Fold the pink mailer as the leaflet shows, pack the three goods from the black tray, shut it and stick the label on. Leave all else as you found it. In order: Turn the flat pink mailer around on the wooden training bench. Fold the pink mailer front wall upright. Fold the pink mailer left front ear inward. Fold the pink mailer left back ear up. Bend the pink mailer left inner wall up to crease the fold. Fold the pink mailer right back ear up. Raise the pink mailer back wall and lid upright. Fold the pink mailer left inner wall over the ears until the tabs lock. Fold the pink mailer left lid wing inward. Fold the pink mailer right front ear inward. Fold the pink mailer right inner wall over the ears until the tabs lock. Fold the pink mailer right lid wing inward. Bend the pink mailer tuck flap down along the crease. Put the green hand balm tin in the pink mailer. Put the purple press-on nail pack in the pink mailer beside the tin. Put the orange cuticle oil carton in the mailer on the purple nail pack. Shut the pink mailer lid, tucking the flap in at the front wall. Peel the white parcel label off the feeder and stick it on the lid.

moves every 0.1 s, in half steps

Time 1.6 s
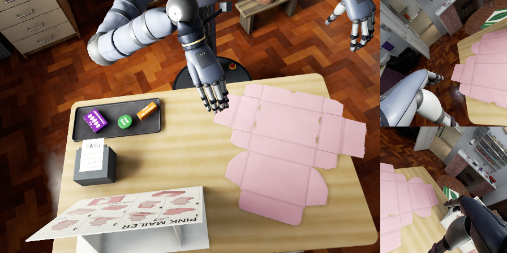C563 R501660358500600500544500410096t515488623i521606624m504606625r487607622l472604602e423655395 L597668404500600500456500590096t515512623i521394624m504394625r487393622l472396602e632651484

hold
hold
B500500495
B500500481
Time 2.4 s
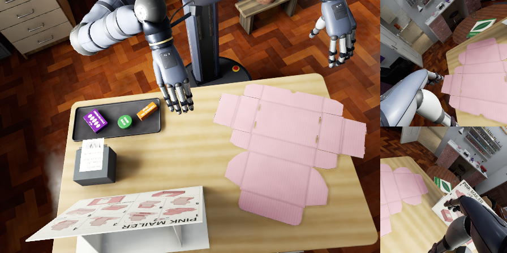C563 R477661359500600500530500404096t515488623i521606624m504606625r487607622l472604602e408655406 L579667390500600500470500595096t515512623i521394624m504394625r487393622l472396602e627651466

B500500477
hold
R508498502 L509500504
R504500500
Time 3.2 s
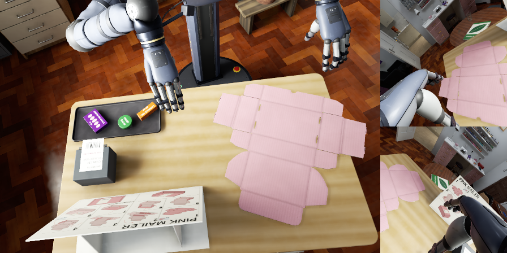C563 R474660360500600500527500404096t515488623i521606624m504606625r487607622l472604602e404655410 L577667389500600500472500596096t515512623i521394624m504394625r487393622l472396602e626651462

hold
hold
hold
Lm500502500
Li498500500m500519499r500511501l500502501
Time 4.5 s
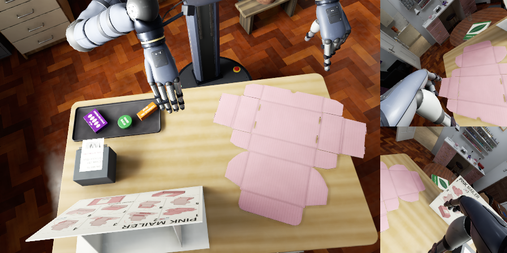C563 R474660360500600500527500404096t515488623i521606624m504606625r487607622l472604602e404655410 L577667389500600500472500596072t515512623i516395624m506456576r490460568l479461563e626651461

Ri498500500m500481499r500489501l500498501 Lm500500498
Ri496500500m500456485r500458494l502476507 Ll500500498
Ri495500500m502444462r502436467l506446496 Ll500500498
Rm502457456r503447447l507438468
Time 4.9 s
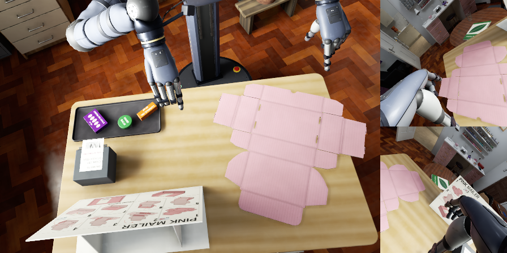C563 R474660360500600500527500404081t515488623i518606624m504563611r488565615l474579609e404655410 L577667389500600500472500596072t515512623i516395624m506456575r490460566l479461561e626651461

Ri498500500m502481467r502475453l504461454
Rl501488464 Ll500500499
Rm500499493l501500483
Rm500500496r500501497l501500495
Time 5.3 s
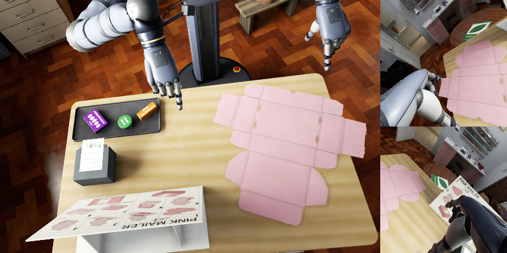C563 R474660360500600500527500404072t515488623i516605624m506544577r490540568l478539563e404655410 L577667389500600500472500596072t515512623i516395624m506456574r490460566l478461560e626651461

Rr500500498l501499497
R505502501501500497500l500500498
R515504503502498492500
R524506505503498489500e500502500
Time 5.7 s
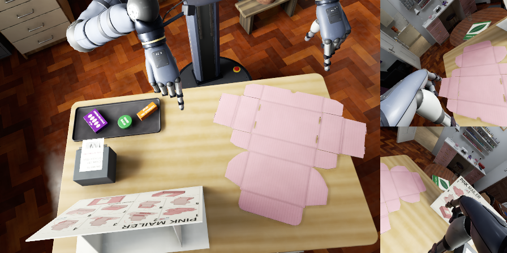C563 R476661360503600501528500404072t515488623i516605624m506544575r490540566l478539560e404655410 L577667389500600500472500596072t515512623i516395624m506456574r490460566l478461560e626651461

R531508505504498484500e497502502
R539510507506498478500e497504502
R548510511510498473500e500506500
R557510515511498468500e501510502
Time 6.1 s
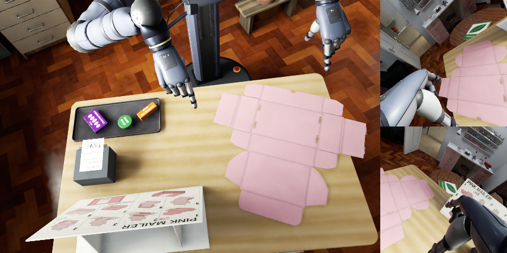C563 R485663362518598506529500404072t515488623i516605624m506544575r490540566l478539560e404656410 L577667389500600500472500596072t515512623i516395624m506456574r490460566l478461560e626652461

R562510519516500463500e501512502
R568506525520500458500e499512503
R570502529524500454500e499512503
R574496531529502451500e495510503
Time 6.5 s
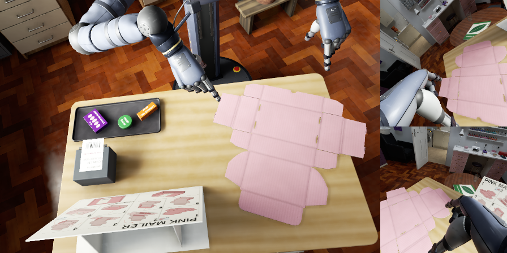C563 R501664368547586519530505405072t515488623i516605624m506544575r490540566l478539560e404658410 L577667389500600500472500596072t515512623i516395624m506456574r490460566l478461560e626651462

R571492535534504448500e499516503
R569482536541506444500e496514505
R567474535548508440500e496514505
R559468530553510439500e496516505
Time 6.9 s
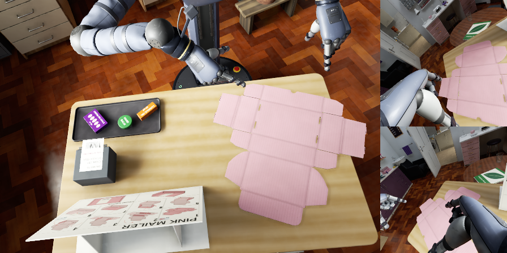C563 R518659376577551538532521407072t515488623i516605624m506544575r490540566l478539560e404661411 L577667389500600500472500596072t515512623i516395624m506456574r490460566l478461560e626652461

R551462524560510440500e500520504
R539458515568512437500e497518506
R527456503572514437500e497518506
R516456488577516437500e499520505
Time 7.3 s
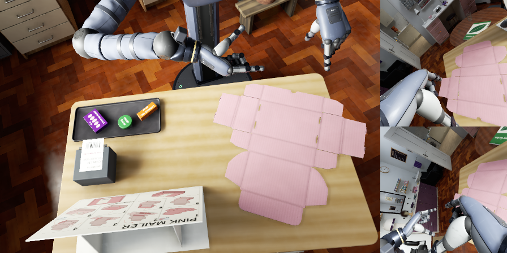C563 R527647380591490540540548422072t515488623i516605624m506544575r490540566l478539560e404665412 L577667389500600500472500596072t515512623i516395624m506456574r490460566l478461560e626651461

R505458476583516436500e501526506
R495462464590516432500e505528504
R488470451597514428500e513534502
R483484443598512429500e523544500
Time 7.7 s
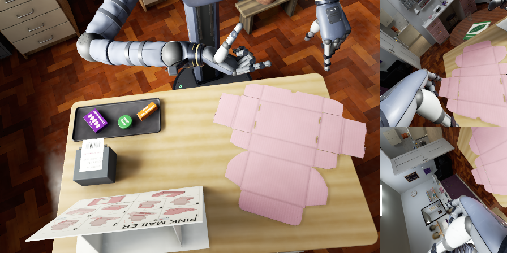C563 R526637370572430501563564456072t515488623i516605624m506544575r490540566l478539560e405671412 L577667389500600500472500596072t515512623i516395624m506456574r490460566l478461560e626651461

R483500438596512435500
R486516436595510440500
R489528437592510444500e539542496
R496546442593512448500e544538493
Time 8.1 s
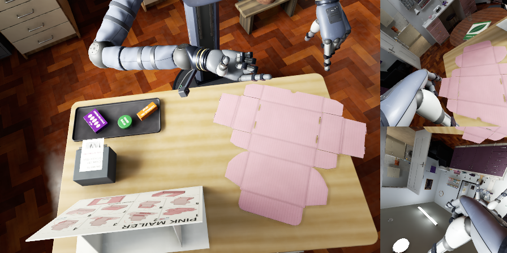C563 R521639354533427441588546492072t515488623i516605624m506544575r490540566l478539560e412680412 L577667389500600500472500596072t515512623i516395624m506456574r490460566l478461560e626651461

R506560450593514453500e547528489
R515572461595512456500
R524584477597512460500
R531594494597512464500e550506483
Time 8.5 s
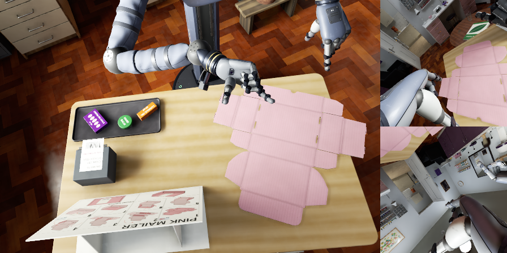C563 R523657344509479403599514506072t515488623i516605624m506544575r490540566l478539560e423685409 L577667389500600500472500596072t515512623i516395624m506456574r490460566l478461560e626651461

R535596508598512466500e547496482
R535594521597516467500e546492483
R533584534590520471500e543488482
R529572541581522476500e539488484
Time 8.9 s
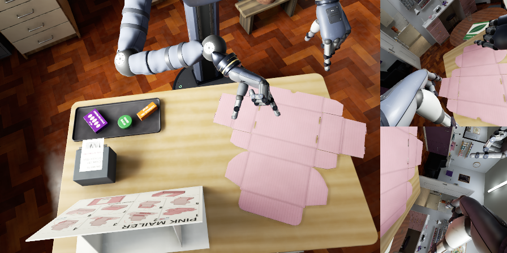C563 R531682349500554416599486491072t515488623i516605624m506544575r490540566l478539560e435683405 L577667389500600500472500596072t515512623i516395624m506456574r490460566l478461560e626651461

R526560545572522481500e534488487
R523550547565522485500e532488488
R517540546558522489500e529488490
R513534546552520493500e525490492
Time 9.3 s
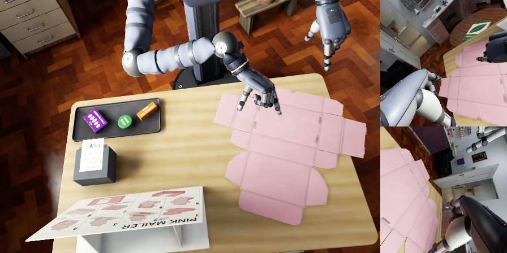C563 R535694359496585447594485470072t515488623i516605624m506544575r490540566l478539560e440682403 L577667389500600500472500596072t515512623i516395624m506456574r490460566l478461560e626651461

R512526544545518497500e524490493
R509522539538518498500e522490494
R507514533530516499500e516492495
R506510526523512500500e514494496
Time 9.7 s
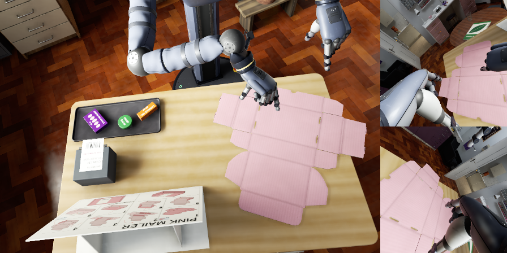C563 R537699369493596475589495454072t515488623i516605624m506544575r490540566l478539560e444680402 L577667389500600500472500596072t515512623i516395624m506456574r490460566l478461560e626651461

R503508521519508501500e512496497
R502504515513506502500e508496498
R502502508
hold
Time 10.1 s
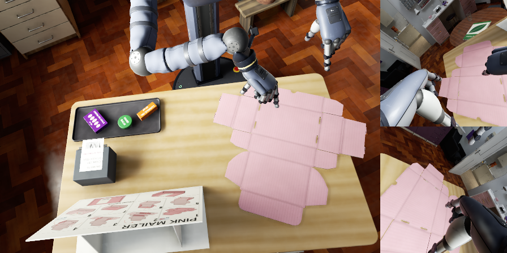C563 R538700373491598485586500450072t515488623i516605624m506544575r490540566l478539560e446679401 L577667389500600500472500596072t515512623i516395624m506456574r490460566l478461560e626651461

R500500500502500499500
hold
hold
R509512492t500505501i499495501 L510526494500514500500t500495501i500505501
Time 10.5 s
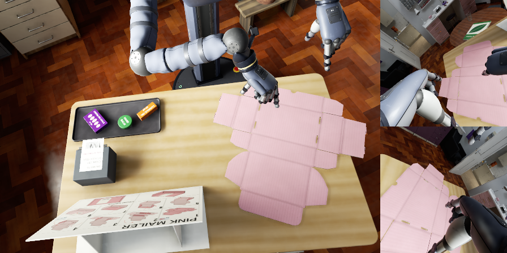C563 R538700373491599485586500450072t515488623i516605624m506544575r490540566l478539560e446679402 L577667389500600500472500596072t515512623i516395624m506456574r490460566l478461560e626651461

R521524485t500512501i499489501 L521554485500528500500t500488501i500511501
R528528484i500489501 L528566484500532500500i500512501
R530528485t500511499i500487495 L528564484500532500500t500489499i499514494
R526528485498502501500t500510493i500487488 L525562483498532501500t500489493i500513487
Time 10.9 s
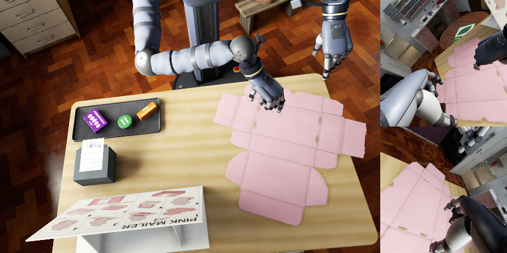C563 R543706370491599486586501450053t515500624i515592625m506544575r490540566l478539560e451681402 L582680385500600501495499600052t515500624i515409624m506456574r490460566l478461560e629659468

R524526486t500513486i501486483 L522560482498532501500t500487486i501513483
R525526483t501512484i501493489 L523560484500534500500t500488484i500504492
R528528484t500505491i501497494 L525562483500532500500t500496491i500503494
R528528484t500502497i500501500 L525562483498532501500t500499497i500500499
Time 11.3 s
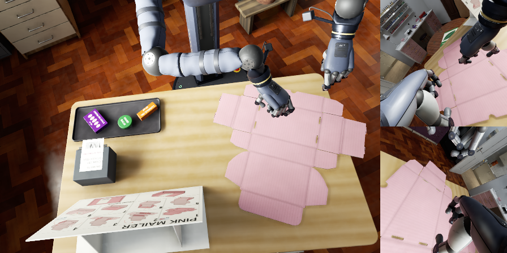C563 R549712366490598485586501449032t516515609i516578609m506544575r490540566l478539560e457682403 L587694381500600501520499598032t516485609i516420610m506456574r490460566l478461560e630665472

R525526483t499504499i500496499m500500498r500501499l501500499 L525562483498532501500t500496500i501506498m500500499r500499499l501500499
R525526483t500502498i500499499m500500499r500501500l501500500 L525562483500532500500t500498498i500501499m499500500r500499500l501500500
R526526485499502498500t500505499i500495499m500500499r500500499l500500499 L521562485500532500500t500494499i500505499m500500499r500500499l500500499e494516497
R524528486t501500498i500501499m500500501r500500501l500500501 L515564489497524499500t501500498i500498499m500500501r500500501l500500501
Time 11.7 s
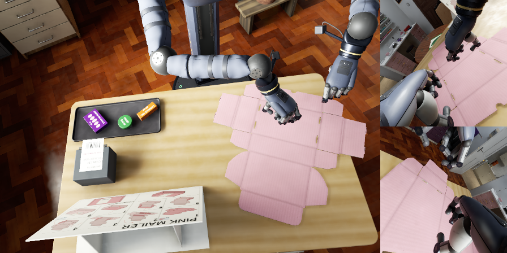C563 R555718362491598485586500448028t516517608i516576608m506544573r490540566l479539559e463683404 L592707378500600501543499590028t516483608i516424608m506456574r490460566l479461559e629669473

R521532488 L508566493497514499500t500501499
R514536492t500498499 L499566498500506500500
R509538495 L496566500i500499500
R504540495 L493568500
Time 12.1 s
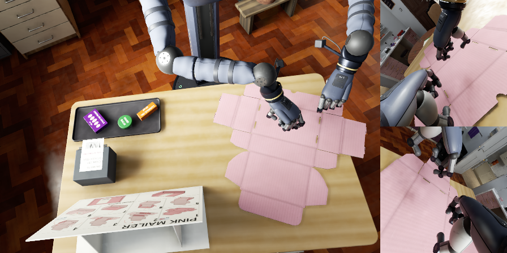C563 R558726360491598485586500448029t516517607i516577607m506544574r490540566l479539560e467685406 L593722377500600500549500587029t516484607i516422607m506456575r490460567l479461560e628675473

R504538495l500500499 L493566500m500500499
R503536498 L496552500r500500499
R501532502 L498536501
R499528503 L501528502
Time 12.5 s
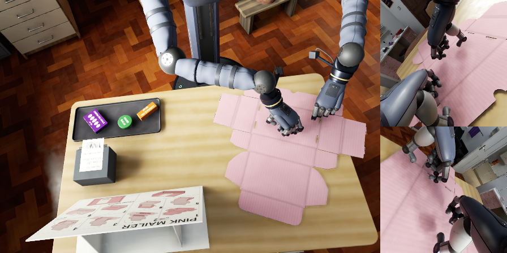C563 R559734360491598485586500448029t516516607i516577607m506544574r490540566l478539559e468688408 L592734377500600500549500587029t516484607i516422607m506456574r490460566l479461560e626680473

R500526500 L498526501
R498520501 L498516501
L500518500t501500500
Ri500500501
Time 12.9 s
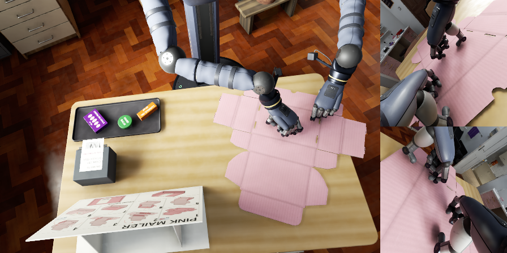C563 R559735360492598484585499448028t515517606i516577607m506544574r490540566l478539559e468689409 L592736377500600499549500587029t515483607i516422607m506456574r490460566l479461560e625681473

Lt502500500
R499518498t502499501i500500502 L500516500
R494516497501494502500 L492514502501496502500t503501501
R488514495501490502500t502498501 L483512507501490502500
R480514493501484502500 L470512513501484502500i500501501e506500510
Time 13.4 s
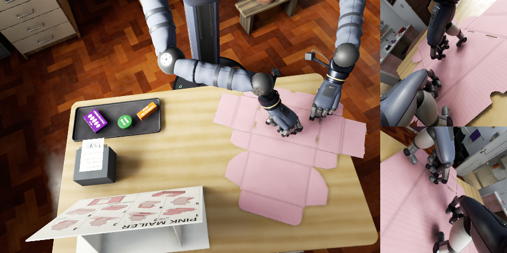C563 R559735360493598484588498453028t517518607i516578607m506544574r490540566l478539559e467689408 L590736378500600499544501590028t514483607i516422607m506456574r490460566l479461560e625681474

R470514492502480503500 L460512519502478499500
R462516490502476503500e466494490 L451512524502476499500t504502501i499500501
R462516490501474502500 L445512525503474501500t504502500
R462516490501472502500t499498500 L444512523501472502500
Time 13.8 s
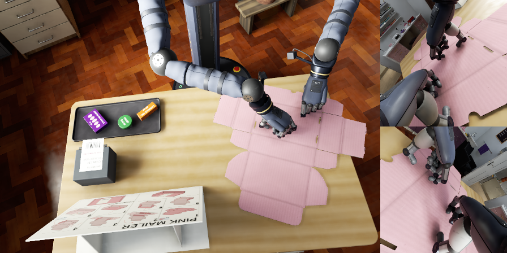C563 R553735359496598483595499470029t518517607i516578608m506544574r490540566l478539559e461688406 L580735382500600500527500596028t516483607i516423607m506456574r490460566l479461560e626682475

R463516489501472502500 L443512522501472502500t504502500
R462516490501472502500t498497500 L442512520503472501500
R463516492502472503500i500498501 L441512518502470499500
R464516493502474503500 L441512518502472499500
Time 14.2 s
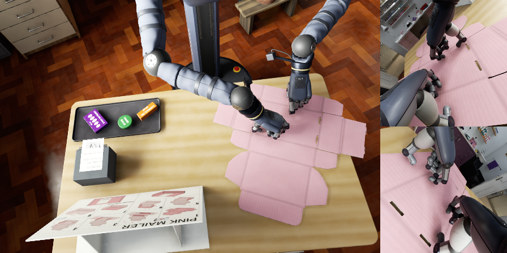C563 R547735357500598482600499491030t516516607i516579608m506544574r490540566l478539559e455687405 L569735386500600499506501600028t517483607i516423608m506456574r490460566l479461560e622688474

R465516492502476503500 L445512516503476501500
R471516494502480503500t500499500 L456512512501480502500t502502501
R478516494501486502500t500502500i500496500m500500499r500500499 L467512507500486500500t501502501i499499501
R484516496499492503500t501505499i501494499m500500497r500500497l501500497 L480512505502492499500
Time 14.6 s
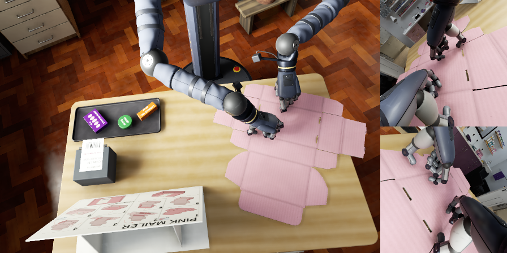C563 R543735357502598482600498504028t516518607i516578607m506544574r490540566l478539559e453687405 L561735388500600499493501600029t516483607i516422608m506456574r490460566l479461560e617692471

Rt500506499i501493498
Rm500500497r500500497
Rt500501500i500499500m500500497r500500497l501501497
R498508497t500498501i499502502m500500497 L498508501502502499500t502502500
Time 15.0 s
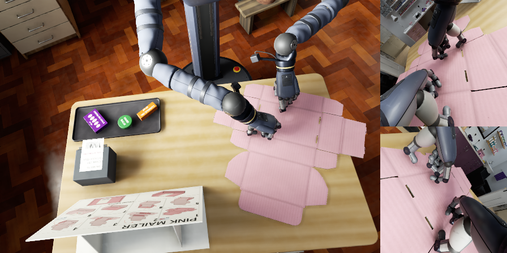C563 R542736357501598482600500504022t516522605i517573605m506544570r490540562l479540555e452687405 L560735389500600499492501600029t516483607i516422608m506456574r490460566l479461560e616693470

R498486497t500497501i499503502m500500497r500501497l500501498 L513482495499510498500
R495462496500502500500t500496501m500500499r500501499 L534456487497518495500t501502500e531460505
R482460497496512498500t500496501i500503501m500500505r500500505l500499505 L562452475491532489500t499500499i500501499
R467474499492522498500t500497500 L582468471488546484500t498499500
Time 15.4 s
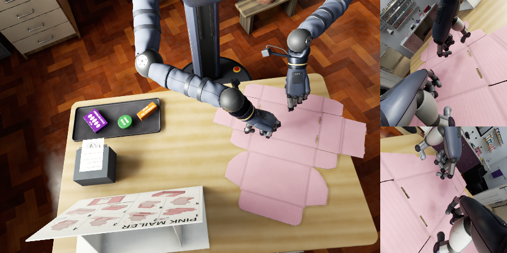C563 R539730356500598480600499498027t516517607i516576608m506544571r490540563l479539557e449685404 L570728385506600495512504599030t517485607i516422608m506456574r490460566l479461560e622686472

R458486499489526497500i500502500m500500505 L594480466488550484500
R456488496488528495500 L594484464486552485500
R458492495488528495500 L593484465486552485500
R458492495488528495500e453504511 L589484469486552485500
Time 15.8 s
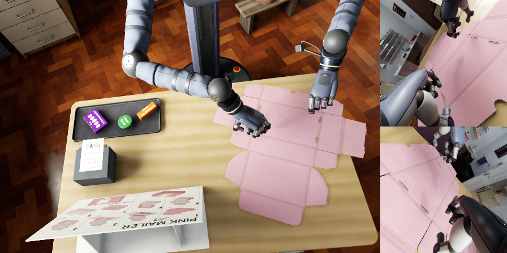C563 R530727355498596471597495477029t516517607i516577608m506544574r490540566l479539559e437687406 L591724376513597482549509586029t516484607i516423608m506456574r490460566l479461560e630676478

R459488496488528495500 L570492478483552487500
R459490496489528497500 L550500487481552490500
R466500497487528498500 L540504493483552491500
R473508497488526500500 L538504494483552491500
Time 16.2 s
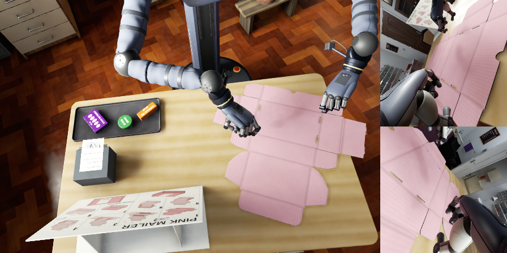C563 R521726354494593463590489458029t516517607i516577608m506544574r490540566l479539559e429689409 L602724373510593465579514559029t516484607i516423608m506456574r490460566l479461560e631674480

R480516498488526503500 L538506494483554491500
R485520497487528505500 L538510494484552493500
R487522498487528505500 L531526494487542494500
R487522498487526505500 L523546496490530494500
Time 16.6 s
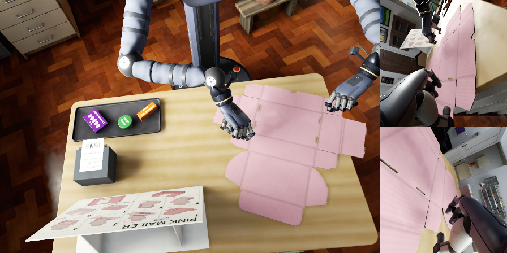C563 R517730353483589457580487441029t516517607i516577608m506544574r490540566l479539559e430694413 L610728371500588453595515528029t516484607i516423608m506456574r490460566l479461560e627679476

R493530500490516503500 L512550497495516496500
R498536501 L502542499499506498500
R501524502 L498522501
L498508501
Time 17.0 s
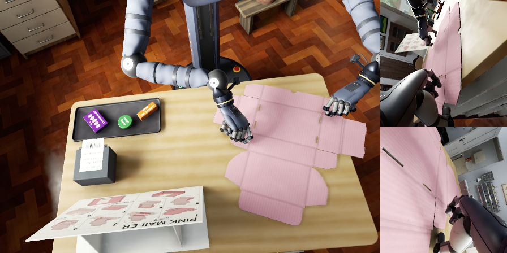C563 R517734353480587455577486438029t515517607i516577608m506544574r490540566l479539559e431698415 L610735371499587451596514523029t516484607i516423608m506456574r490460566l479461560e624683473

hold
hold
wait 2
R507504496t502499500 L492500502
R513504495 L482500506
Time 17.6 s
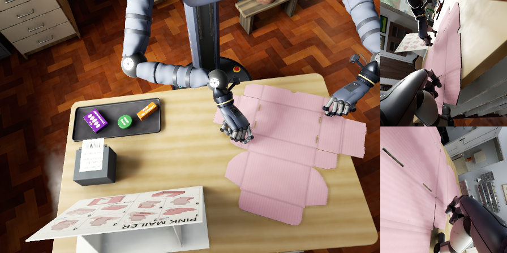C563 R517734352480587455577486438029t515517607i516577608m506544574r490540566l479539559e432698415 L610735371499587452596514523029t516484607i516423608m506456574r490460566l479461560e624683473

R508504493500496500500 L483502510500496500500
R498504489500492500500 L485500514500492500500
R490504483500486500500t502499500 L482498520500488500500
R487504478500484500500 L474496527500484500500t500499499e524490541
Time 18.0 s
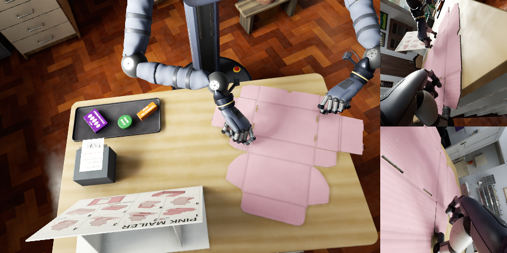C563 R518734350482587454581486442029t516517607i516577608m506544574r490540566l479539559e432697414 L606735375502588452595514528029t516484607i516423608m506456574r490460566l479461560e627683479

R485504474501482497500 L469498530500482500500e525484543
R484504472501480497500 L466500529500482500500
R485506470500480500500 L466502529500482500500
R486506469500480500500 L465502527500480500500
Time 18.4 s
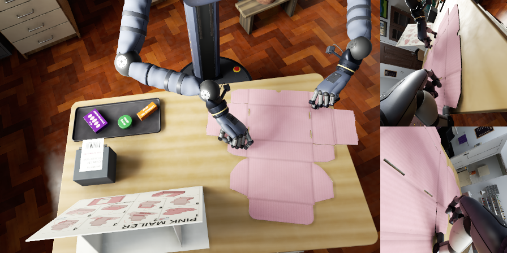C563 R516734345489587453588486454029t517516607i516577608m506544574r490540566l479539559e427693412 L599735381509587452590513541028t516483607i516423608m506456574r490460566l479461560e632680488

R487506470500480500500 L462502527500480500500
R487506470500480500500t500499500 L461502525501482502500
R489506469500480500500 L460502523501482502500t501501500
R491506468499480498500 L459502521500480500500
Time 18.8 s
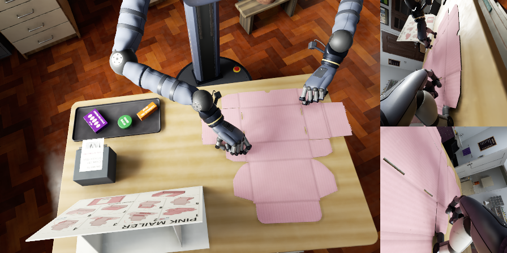C563 R514734339495587452594487467029t516516607i516577608m506544574r490540566l479539559e425687409 L591735387516588454583513554028t515483606i516423608m506456574r490460566l479461560e634678492

R491506468501480497500 L459502521500480500500
R491506468502480499500 L458502520501480502500
R494506469500480500500e508468482 L459502517501480502500
R496506470499482498500e510474485 L461502513500482500500
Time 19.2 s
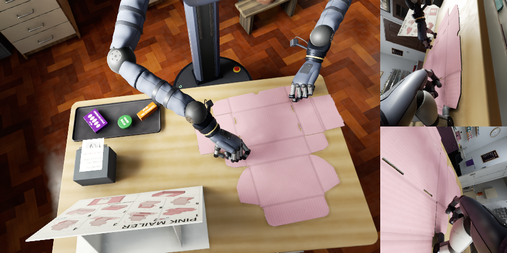C563 R513734333502588452597487482029t516516607i516577608m506544574r490540566l479539559e426681406 L582735392522588457574514566029t516483607i516423608m506456574r490460566l479461560e632684494

R497506474499486498500 L470502508500486500500
R496504481499488498500 L480502505498490501500
R498504489t500499500 L489502502t501501500
R499498494 L496496500500498500500
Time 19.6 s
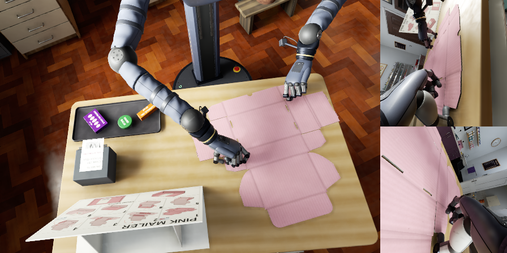C563 R513734329507587452599487490029t516516607i516577608m506544574r490540566l479539559e428679405 L578735394525587458569514571029t515484607i516423608m506456574r490460566l479461560e629688494

R495468496 L498468501501496502500t502501500
R496434500502500499500 L495438503501490506500t501500500
R517430525508496502500t500501500 L467446507506478518500t499500500
R540448549515492505500 L441470509510466529500
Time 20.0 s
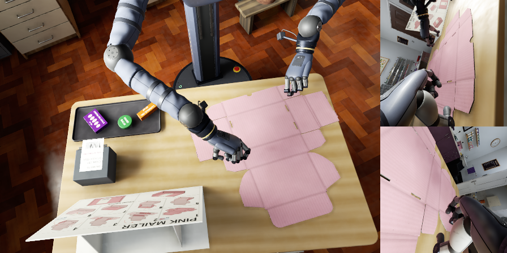C563 R514724331507589454599487490030t516516607i516577608m506544574r490540566l479539559e426674403 L574725395523590462561517577029t517484607i516423608m506456574r490460566l479461560e629688493

R554462561520490507500e522466482 L428486507510460533500
R558466564521490509500e529468483 L428490507510460533500e454552464
R557466566522488510500 L428488507510460533500
R557466566524488509500 L427486510511460535500
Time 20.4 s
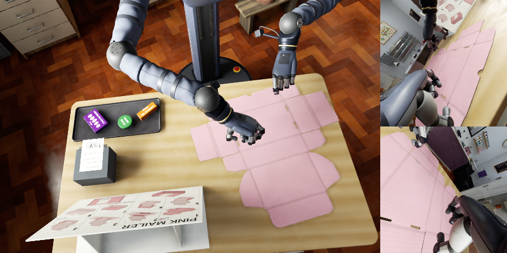C563 R526717345504595469600495497029t516517607i516577608m506544574r490540566l479539559e432668400 L558723397508596474530522593029t516484607i516423608m506456574r490460566l479461560e619700486

R557466566523490508500 L427486510511460535500
R554470561520490507500 L427490510510460533500
R533480536512494505500 L427490510510458533500
R511492512504498502500 L432490510511462531500
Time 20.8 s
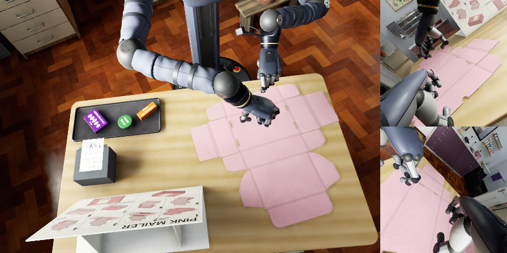C563 R536710358501598482600500503029t516517607i516578608m506544574r490540566l479539559e441665398 L541720399488598482494518598029t516484607i516423608m506456574r490460566l479461560e603711479

R498500501 L456492505506478518500
L485498502501492506500
hold
L503500501
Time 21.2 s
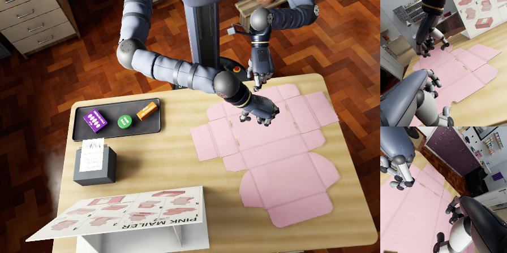C563 R536710358500598482600500503029t516517607i516578608m506544574r490540566l479539559e441665398 L535719400482597483482514597029t516484607i516423608m506456574r490460566l479461560e596715477

hold
hold
R517538497502500499500 L492510493502504499500
R536576495 L485520490500506500500
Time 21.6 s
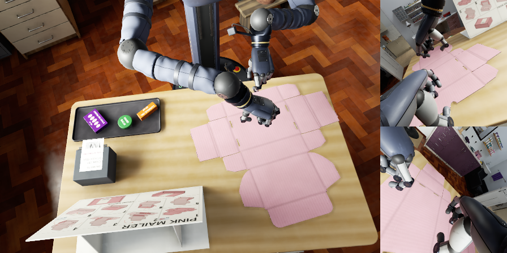C563 R537713358501598483600500503029t516517607i516577608m506544574r490540566l479539559e443667398 L535720400482597483484514598029t516484607i516423608m506456574r490460566l479461560e596715477

R534598494e540540509 L483526487500506500500
R518594494e527538510 L483524487500506500500
R503570498 L481524488499506498500
R498542501 L482522489499506498500
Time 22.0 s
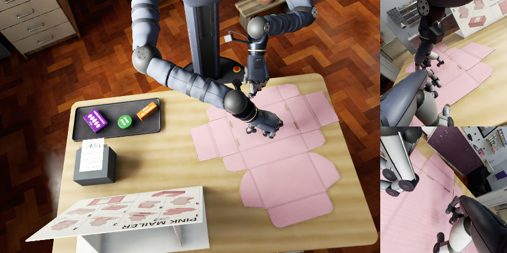C563 R542733357500599483600500504029t516517607i516577608m506544574r490540566l479539559e450675400 L531726397481597484488514598029t516484607i516423608m506456574r490460566l479461560e594716476

R500528500 L482522489500506500500
R500528500 L485522490501506502500
R498534501 L492514493
R498544501 L497506495500502500500
